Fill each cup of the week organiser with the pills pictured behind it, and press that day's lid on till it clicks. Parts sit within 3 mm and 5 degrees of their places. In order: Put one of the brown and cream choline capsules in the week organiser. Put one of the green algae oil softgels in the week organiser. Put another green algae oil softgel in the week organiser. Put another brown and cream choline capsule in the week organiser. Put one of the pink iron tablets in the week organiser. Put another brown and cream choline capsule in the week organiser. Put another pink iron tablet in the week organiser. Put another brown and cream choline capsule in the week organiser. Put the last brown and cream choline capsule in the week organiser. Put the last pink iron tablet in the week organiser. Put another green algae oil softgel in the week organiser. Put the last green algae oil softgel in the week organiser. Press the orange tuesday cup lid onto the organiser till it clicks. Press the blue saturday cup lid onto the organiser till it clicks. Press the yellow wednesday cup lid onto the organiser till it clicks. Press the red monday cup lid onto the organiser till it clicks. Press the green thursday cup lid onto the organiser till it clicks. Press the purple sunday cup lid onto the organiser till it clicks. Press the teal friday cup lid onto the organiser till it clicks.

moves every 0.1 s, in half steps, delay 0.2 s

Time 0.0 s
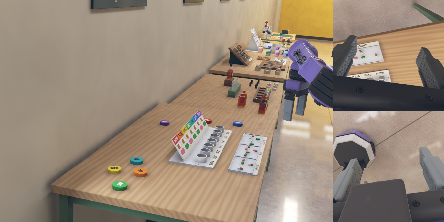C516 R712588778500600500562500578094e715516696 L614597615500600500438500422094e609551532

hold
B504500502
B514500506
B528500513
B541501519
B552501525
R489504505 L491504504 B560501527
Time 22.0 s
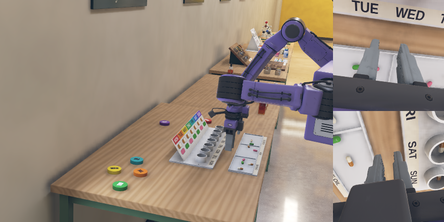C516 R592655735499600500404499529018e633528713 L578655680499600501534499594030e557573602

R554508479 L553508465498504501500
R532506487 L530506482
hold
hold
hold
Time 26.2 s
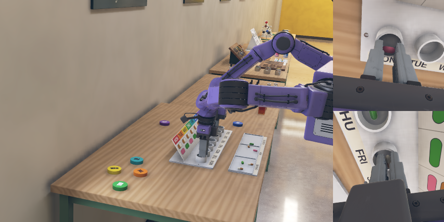C516 R561655728500600500404500529018e623544714 L545655662500600500528500596028e556573584

R504494499500498500500 L504494499
R509482495 L510482497
R530478488500494500500 L528478490501500502490
R557484474500488500500 L556484479
R585498463500484500500 L582498468500498500500
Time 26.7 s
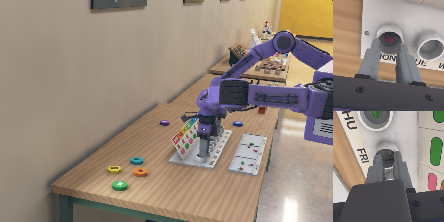C516 R563653728500600500404500528018e624542713 L546653662500600500528500596018e556571583

R600508455500482500500 L600506463
R605514451500482500500 L606512461
R607516451499480498500 L608516461500498500500
R606518453499480498500 L604518462
R598516457499482498500 L598518464499496498500
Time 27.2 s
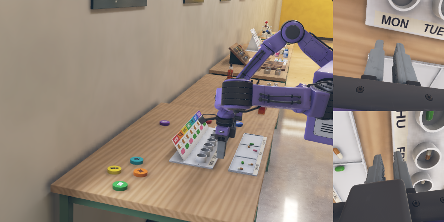C516 R583654719499600501401499515018e631530710 L566654655499600501527500596018e557571576

R583514463499486498500 L581514470
R565510472499488498500 L564510477
R542508480 L541506485
L521504492
L508502498
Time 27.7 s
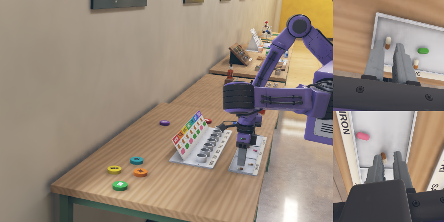C516 R599657711500600500400500504018e635526708 L583657648500600501525499597018e558573573

hold
hold
R499506511 L488506503500496500500
R499514519 L479516506500492500500
R499524519 L479524506500492500500
R499530511 L488528503
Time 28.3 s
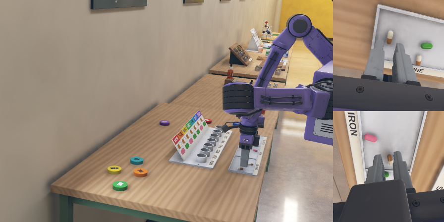C516 R600657712500600500400500504018e634526709 L583657648500600500524500597018e558574574

L496522501
R500512500501500502490 L500512500501498502490
hold
L502500499
L502500499500500500497
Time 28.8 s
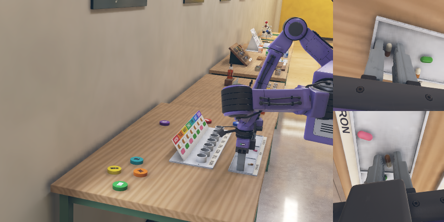C516 R600662713500600500400500504018e632529710 L581662649500600500521500598008e557575574

L500500500
R500500500500500500497
hold
hold
R500496500 L500498500
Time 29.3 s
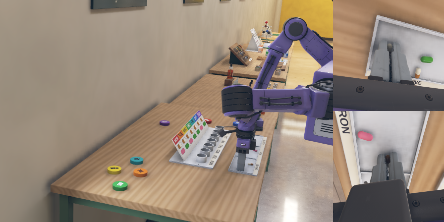C516 R600662713500600500400499504007e632529710 L581662649500600501521500598007e557575574

R498484501 L498486501500492500500
R492470500500504500500 L494472502500482500500
R469462500500508500500 L473462509500460500500
R444460498500510500500e502494485 L449460520500438500500
R417468497500512500500 L425466528500418500500
R400476496499514498500 L412474534499410498500
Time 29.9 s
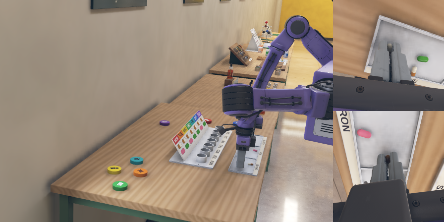C516 R597657714499600500400499507007e634527709 L578657650500600501507499600007e558574573

R393484495498516499500e473534501 L406482535499406498500
R391484496498516501500e471540516 L404486536500406500500
R393486495501516502500e470546520 L404486536500404500500
R394488497501516502500e468552521 L404488536501406502500
R400496498501516502500e467558517 L410496534500412500500
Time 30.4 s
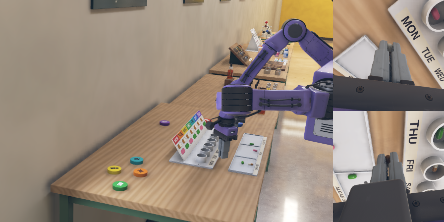C516 R576652713500600500402500517007e628533709 L560652657500600500444500583007e557575576

R410504497500514500500e468562511 L419504530500420500500
R437516498500510500500e474554511 L444516521500436500500
R465524499501508502500e481542513 L470524512501452502500
R488520501501504502500e491524513 L488520503501472502500
L498510501
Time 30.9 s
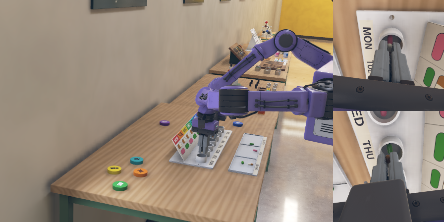C516 R557653712501600500404501527007e622545712 L543653663501600500407501537007e556578583

R500502500
hold
hold
R500500500500500500515 L502500499500500500513
hold
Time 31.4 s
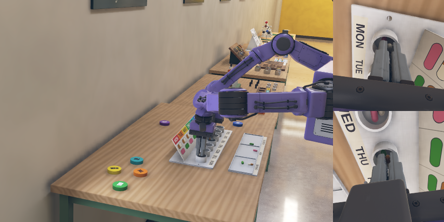C516 R557655712500600500404500528007e622547713 L542655663500600500404500528007e556579583

hold
L500500500
R500498500500502500500 L500498500500502500500
R504490499500508500500 L504488501500506500500
R510480499500518500500 L515478500500516500500
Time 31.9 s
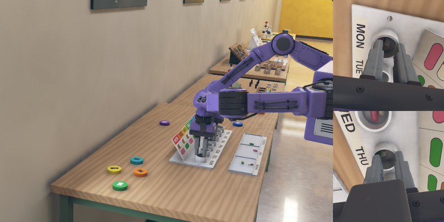C516 R557655712500600500404500529022e622547713 L542655663500600500404500528020e556579583

R531480494500538500500 L537478498500532500500
R553486490500558500500e523454492 L563486496500548500500
R573496485500574500500e525448485 L586498496500562500500
R581502485500584500500e527450485 L594504496500570500500
R585508484500586500500e525454479 L598510497500574500500
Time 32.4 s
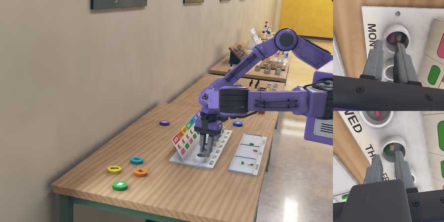C516 R564652711500600500417500556022e625539711 L551652663500600500414500551020e556577581

R585512486500588500500e523460479 L600512496500574500500
R585512484500588500500e523464479 L600512496500574500500
R585512484499588498500e522468480 L600512496500574500500
R587512483498588499500e521470478 L600512496500574500500
R585512484498588501500e519474472 L598512497500572500500
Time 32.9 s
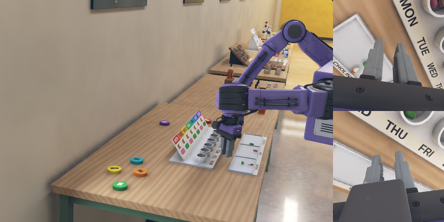C516 R582654707499600501467499594022e630530706 L572654662500600501454499589020e556576583

R581512485500582500500e519476476 L592512496499568498500
R573510487500574500500e515482486 L584510496499562498500
R559508488499560498500e512486497 L567508497500550500500
R544506493499544498500e509492502 L549506499500538500500
R524504496499526498500 L529504501
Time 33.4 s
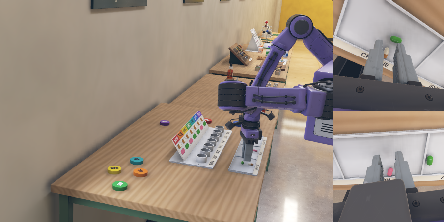C516 R598656704499600500525500597022e634525702 L591656661500600500500500600020e556575590

hold
L504500499500502500500
R500500500500500500500
hold
hold
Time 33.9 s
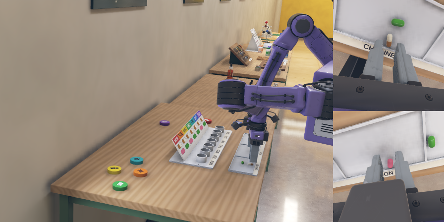C516 R601657704500600500536500593022e635525702 L595657661500600500510500600020e556575592

R511506495 L488506503500502500500
R519516493500498500500 L476514504500504500500
R519524493e487512506 L478524502
R509528495 L487528499
R504522499 L496522499
R502512499500500500487 L500514500500500500488
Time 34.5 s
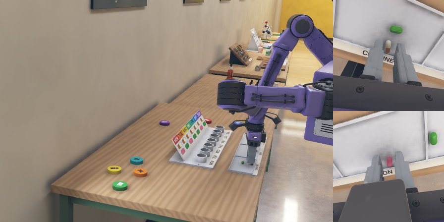C516 R604660703500600500535500594022e633526703 L592659662500600500512500599020e556576591

hold
L502500499
R500500500500500500497 L500500500500500500497
hold
hold
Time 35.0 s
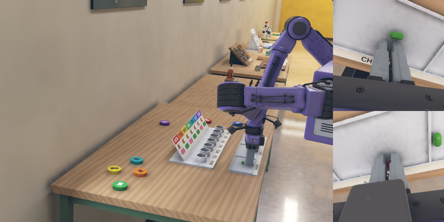C516 R604662703500600500535500594009e632528703 L592662662500600500512500599008e556577592

R500498500500498500500 L500498500
R498486501500492500500 L500486500500494500500
R495472505500482500500 L494474502500486500500
R480464524500462500500 L476464511500468500500
R464464543500442500500 L451462519500450500500
R446474562500426500500 L429468527500436500500
